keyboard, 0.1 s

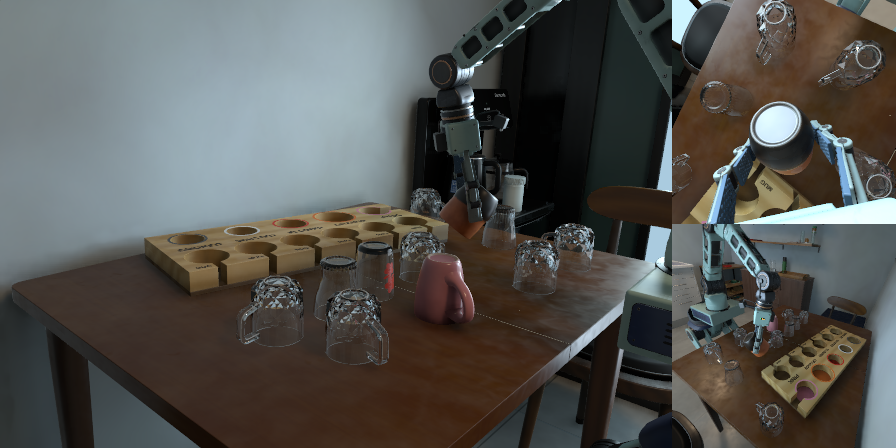R 283 264 1145, 21 98 0, -1 1 -100, 86. Camera 373, 1 26 97, 100 -2 0

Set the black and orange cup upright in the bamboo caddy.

> a1 j6 x10
